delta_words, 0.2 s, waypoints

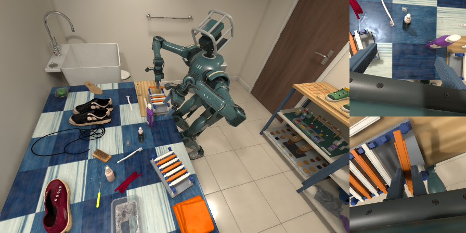R -66 734 1103, 1 100 0, -10 0 100, 15. L 10 579 661, -50 86 -6, -10 1 99, 110. Base. Camera 1594, 7 69 72, 100 -10 0

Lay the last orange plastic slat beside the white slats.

R right 4 down 9 near 25 ccw 10 close 4 L right 0 B500500500
